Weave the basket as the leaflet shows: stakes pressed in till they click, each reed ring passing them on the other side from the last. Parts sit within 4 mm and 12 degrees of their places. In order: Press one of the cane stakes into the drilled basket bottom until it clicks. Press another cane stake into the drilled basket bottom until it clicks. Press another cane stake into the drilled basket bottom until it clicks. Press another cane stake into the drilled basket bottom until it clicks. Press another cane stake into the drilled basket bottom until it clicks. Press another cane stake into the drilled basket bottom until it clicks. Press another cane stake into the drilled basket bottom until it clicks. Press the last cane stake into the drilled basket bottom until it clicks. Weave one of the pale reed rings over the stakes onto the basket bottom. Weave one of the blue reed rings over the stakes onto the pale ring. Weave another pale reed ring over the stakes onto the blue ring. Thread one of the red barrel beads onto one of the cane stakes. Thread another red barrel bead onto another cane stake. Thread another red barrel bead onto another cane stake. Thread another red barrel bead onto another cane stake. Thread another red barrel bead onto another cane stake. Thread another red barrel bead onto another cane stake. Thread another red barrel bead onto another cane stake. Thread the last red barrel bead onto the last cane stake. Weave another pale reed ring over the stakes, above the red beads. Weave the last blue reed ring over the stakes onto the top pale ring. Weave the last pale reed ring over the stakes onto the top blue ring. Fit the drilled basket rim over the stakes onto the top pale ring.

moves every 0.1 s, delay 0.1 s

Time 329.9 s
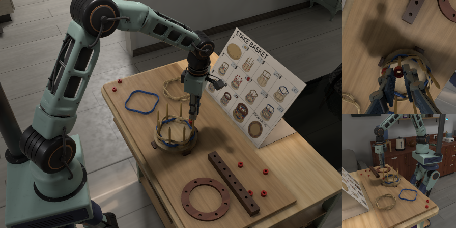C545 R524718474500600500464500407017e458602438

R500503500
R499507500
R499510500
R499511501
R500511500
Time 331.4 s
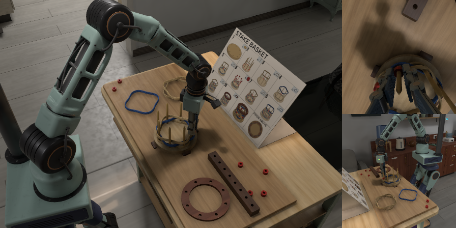C545 R523738474500600500464500407017e465609444

hold
R500501500500500500511
hold
hold
hold
hold
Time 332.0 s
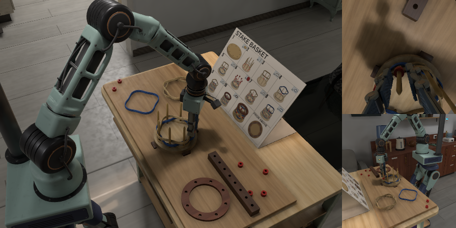C545 R523738474500600500464500407028e465609444

hold
R500486500
R500471500
R500458500e482484491
R503454498500500500506
R515466490
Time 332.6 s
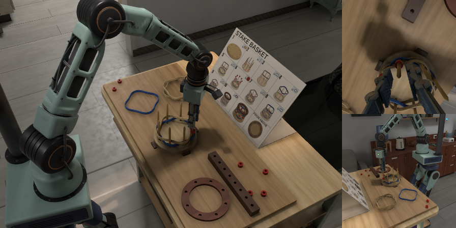C545 R524725474500600501464501407028e461605441

R530484479
R538506474
R539521474
R539528474
R538529474
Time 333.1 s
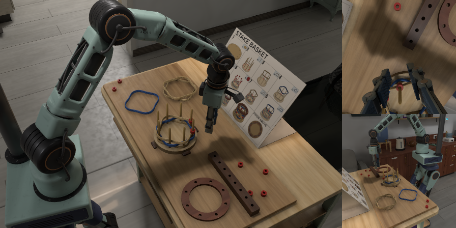C545 R540724463499600500464500407034e468607438

R538528474
R538528474
R535527476
R532526478
R524520484
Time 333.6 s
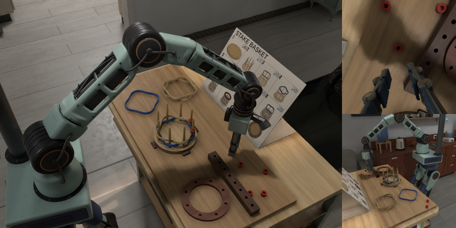C545 R560739449499600500464499407034e485621435

R515514490
R507506496
hold
R500500500500500499500
hold
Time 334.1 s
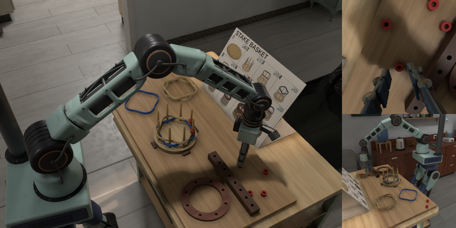C545 R566744445500600500464500407034e492628433

hold
R500505501
R500512501
R500517500
R500518500
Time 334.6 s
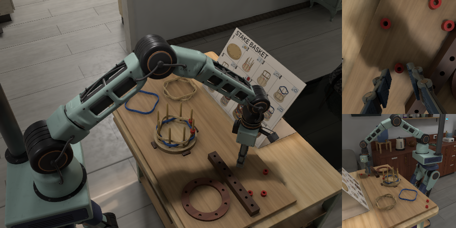C545 R566747445500600500464500407034e492629434

R500511500
hold
hold
R500500500500500500466
hold
hold
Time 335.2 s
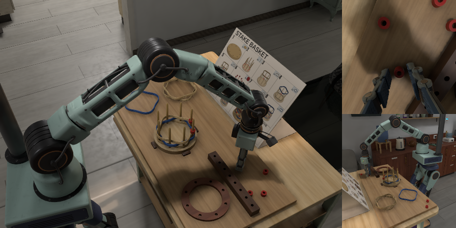C545 R566751445500600500464500407034e494631434

hold
hold
hold
hold
hold
R500492500
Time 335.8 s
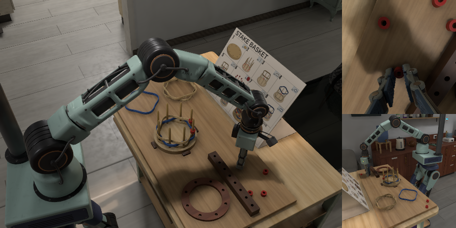C545 R566751445500600500464500407018e494631434

R498483501
R485473505
R470467511
R460466515
R456468517
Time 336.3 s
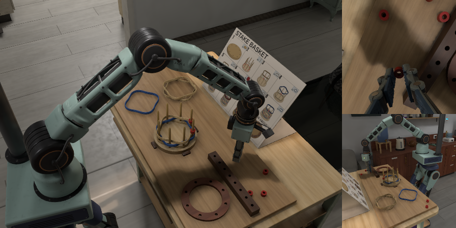C545 R559741447501600500464500407018e487622434

R455471516
R454471516
R453470517
R454471517
R455476517499500501500
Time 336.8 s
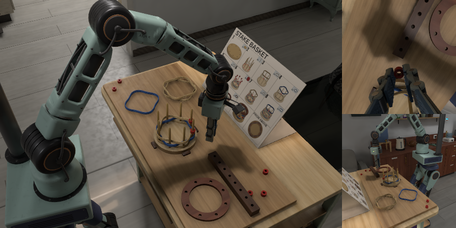C545 R535724457501600501464501407018e466603434

R457481516
R467492512
R479503508
R491505504
R497502501
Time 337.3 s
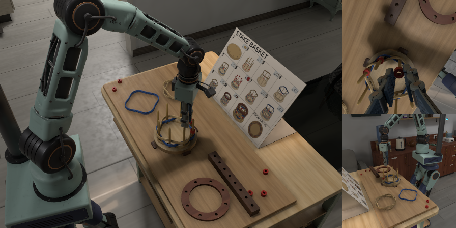C545 R516717464501600500464500407018e452596431

hold
hold
R500504500
R500507501
R500510500
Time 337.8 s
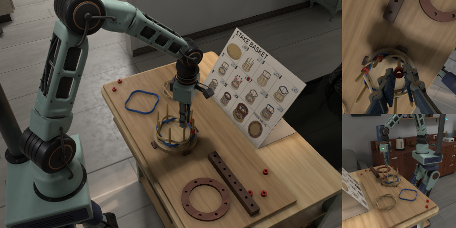C545 R515718464500600500464500407018e452596431

R500510500
R500511500
R500513500
R500521501
R501528501
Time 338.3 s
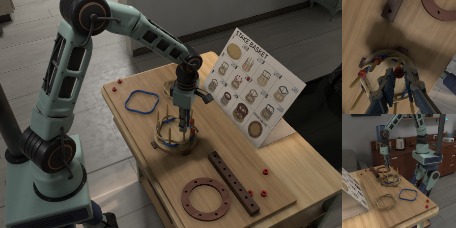C545 R515724464500600500464500407018e454598433

R500528500
R500523500
R500516500
R500511500
hold
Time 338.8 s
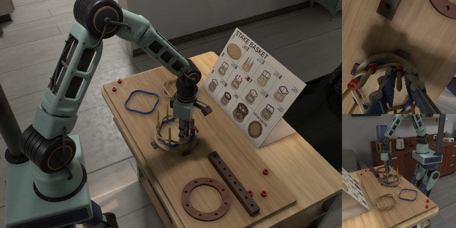C545 R515737464500600500464500407018e460603438

R500501501
hold
hold
hold
R500501500500500500510
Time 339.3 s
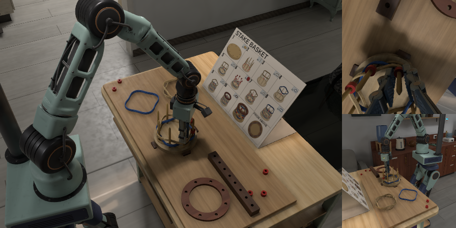C545 R515738464500600500464500407018e461603439

hold
hold
hold
hold
hold
R500486500
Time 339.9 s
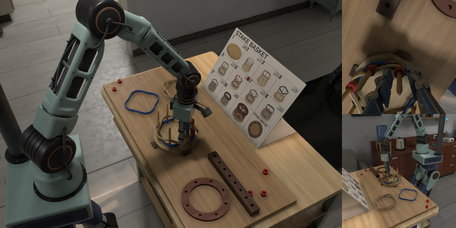C545 R515738464500600500464500407028e461603439

R500471500
R500458500
R502453498500500500506
R516465488
R532482477
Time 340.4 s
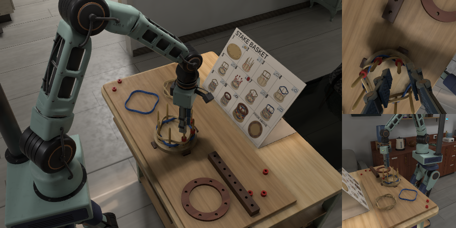C545 R516720464501600500464501407034e454597432

R542501469
R543513468
R543518468
R543518468
R543518468e532521498
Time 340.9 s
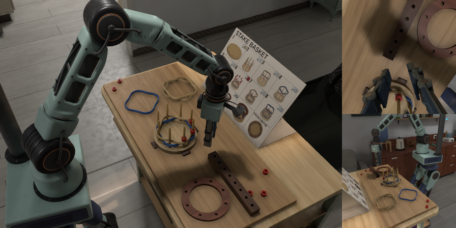C545 R538723447499600500464499407034e466602430

R543518468e533523496
R543518468501500499500e533524492
R543518468
R544518468
R542518469
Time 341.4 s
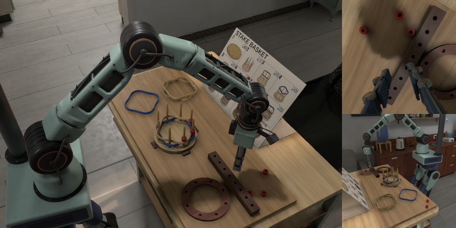C545 R561733429499600500464500407034e485615427

R541519469
R537519473
R527518480
R516515489
R507508496
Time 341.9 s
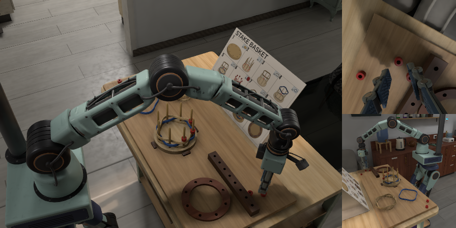C545 R579743415499600500465500407034e500633419

hold
R500499500
hold
R500500500
hold
R500503501
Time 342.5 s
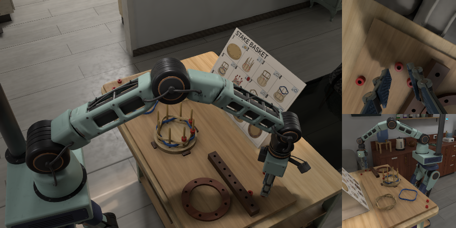C545 R580744415500600500465500407034e501635418

R500509501
R500515501
R500518500
R501515500
hold
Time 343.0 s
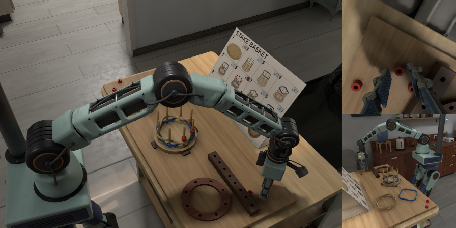C545 R580750415500600500465500406034e503638418

hold
hold
R500500499500500500466
hold
hold
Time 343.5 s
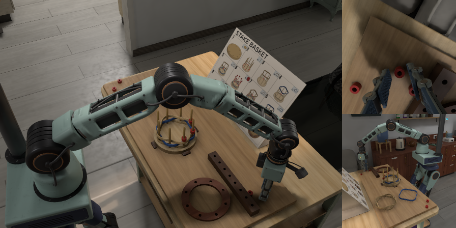C545 R581751415500600500465500406030e503639418

hold
hold
hold
hold
hold
R499492500
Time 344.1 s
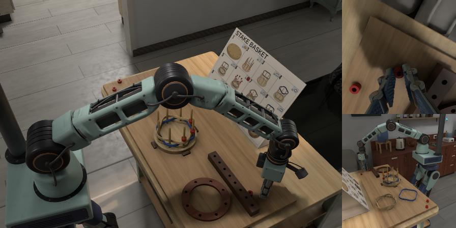C545 R581751415500600500465500406018e503639418

R497484502
R485476510
R471473519
R460475524
R456479526
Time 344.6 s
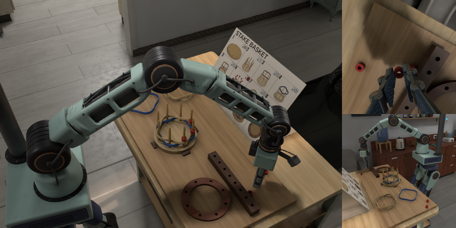C545 R572741420501600500465501407018e497628421

R455481527
R455481528
R455481527
R455481527
R454481528
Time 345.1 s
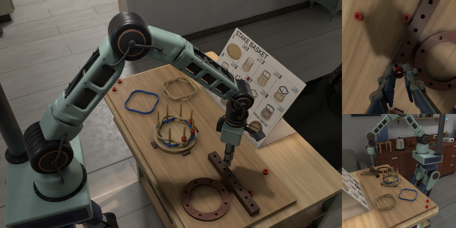C545 R548730435501600501464501407018e478610427

R455481527499500501500
R455481527
R455481527
R455482527
R455484527
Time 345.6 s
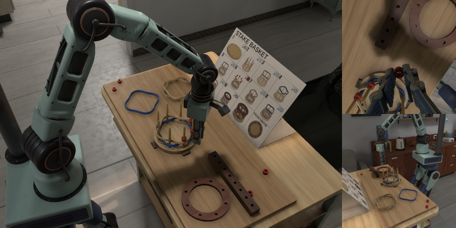C545 R524720450501600500464501407018e458597428

R456489527
R459495525
R469502519
R481506511
R492505506500500501500
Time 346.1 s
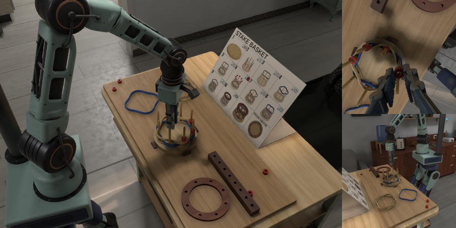C545 R503717462501600500464500407018e445592425

hold
R500500500
hold
R500501500
R500504501
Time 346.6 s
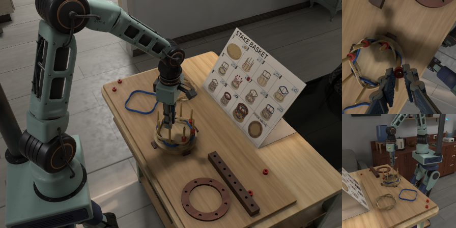C545 R502718463500600500464500407018e444592426

R500507501
R500509500
R500510500
R500511500
R500513500
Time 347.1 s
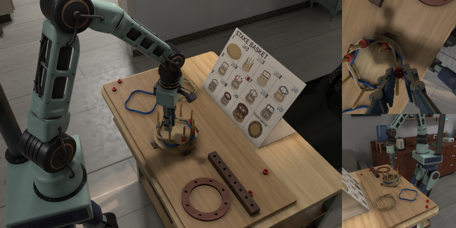C545 R502722463500600500464500407018e446593428

R500521500
R501528500
R501528500
R500523500
R500516501
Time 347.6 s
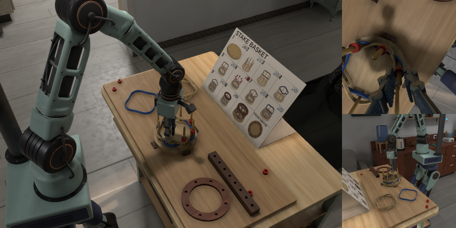C545 R502734463500600500464500407018e452597434

R500511501
R500505500
hold
hold
hold
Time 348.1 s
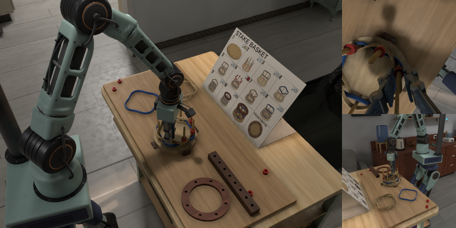C545 R502738463500600500464500407018e454599436

R500500500
hold
hold
hold
R500500500500500500510
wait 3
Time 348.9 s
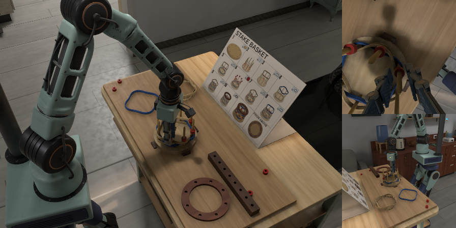C545 R502738463500600500464500407028e454599436

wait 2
R500488500
R500473500
R500459500
R503454499500500500506
R519462494
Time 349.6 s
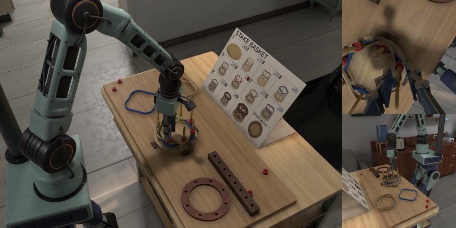C545 R502728463501600500464500407028e449595431

R537478489
R548494486
R550504485
R550511485
R549516485
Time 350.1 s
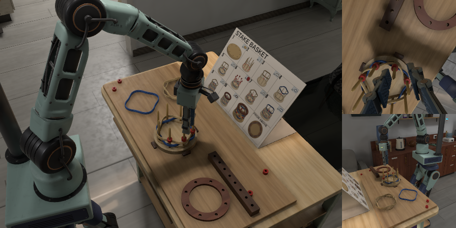C545 R521717458500600500464500407034e455596429

R548519486
R547520486
R547520486501500499500
R547520486
R547520486
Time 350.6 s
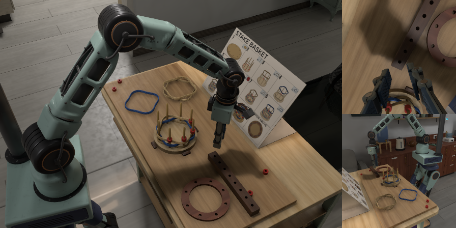C545 R547727450499600500464500407034e475609432

R548520486
R547520486
R546520486
R544519487
R541517488
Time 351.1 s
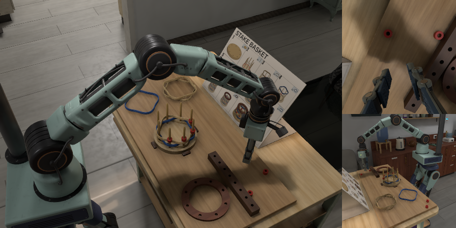C545 R572738442499600500465500406034e494629430

R531513491
R520509494
R510504497
hold
hold
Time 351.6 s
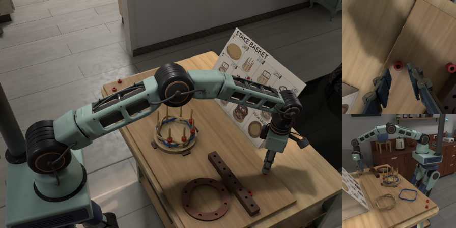C545 R586744437500600500465500406034e504645426

hold
R501506501
R501512501
R501517501
R500517500
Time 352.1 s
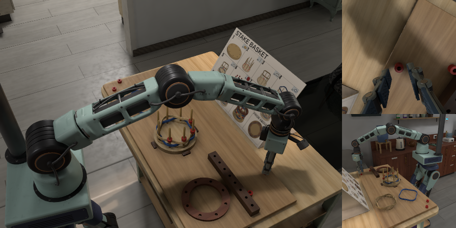C545 R586747438500600500465500406034e504646426

R500511500
hold
hold
R500500500500500500466
hold
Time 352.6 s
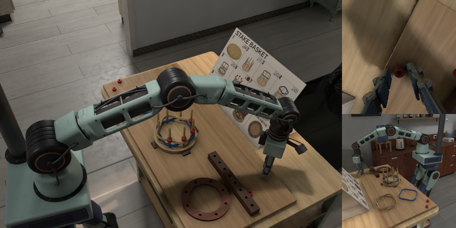C545 R586751438500600500465500406034e505649426

hold
hold
hold
hold
hold
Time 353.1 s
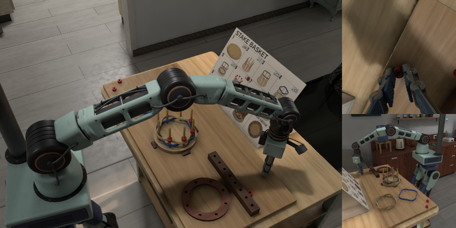C545 R586751438500600500465500406018e505649426

hold
R500492500
R498484502
R487477510
R475474519
R466474527
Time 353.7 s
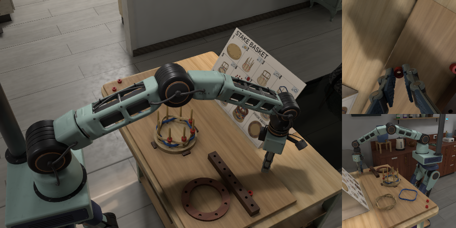C545 R584746439500600500465500406018e503644427

R462478529
R462481529
R462481530
R461481530
R462481530
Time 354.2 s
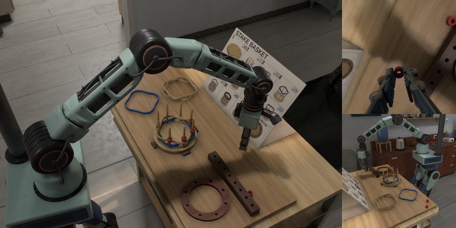C545 R565734454501600500464501407018e488624435

R462481530
R461481530
R461481529
R462481529e472485510
R462482529e473487509
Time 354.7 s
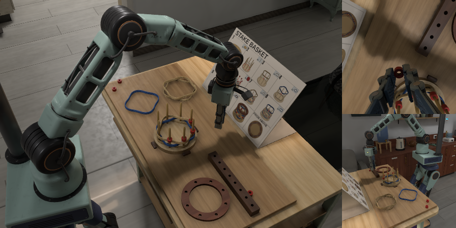C545 R544723471501600500464501407018e472611440

R461483530499500501500
R460488530
R461495531
R464500528
R468502525
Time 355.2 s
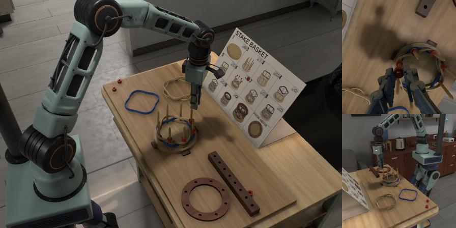C545 R523716487501600500464500407018e458605444

R477504518
R486505511
R493503505
R498501502
hold
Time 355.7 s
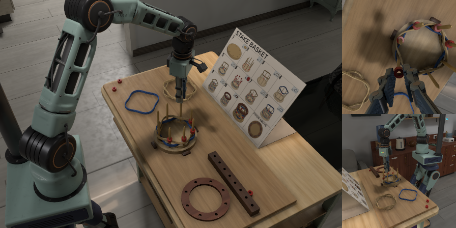C545 R513718496501600500464500407018e453604447

hold
R501503500
R502507499
R502510500
R501511500
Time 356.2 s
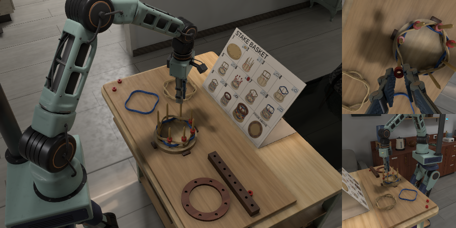C545 R513719496500600500464500407018e454605447

R500512500
R500514500
R500521500
R500528500
R500528501
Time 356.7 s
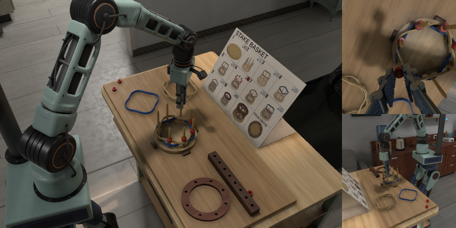C545 R513727496500600500464500407018e456608450

R500524501
R500516500
R500510500
R500505500501500500500
hold
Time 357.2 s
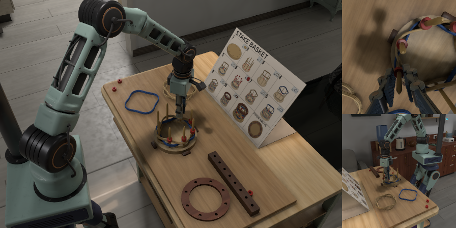C545 R513738496501600500464500407018e459612453

hold
hold
R500500500
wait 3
R500500500500500500510
hold
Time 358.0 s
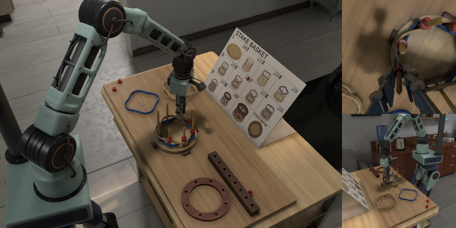C545 R513738496500600500464500407018e459612453

hold
hold
hold
hold
R500488500
R500474500
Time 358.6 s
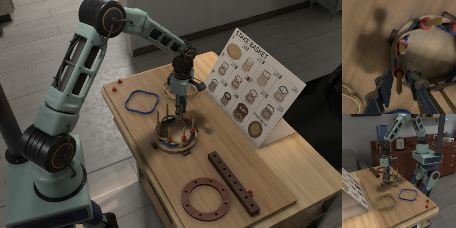C545 R513738496500600500464500407028e459612453

R500459500
R497453502499500500506
R483463512
R468479523
R459494530
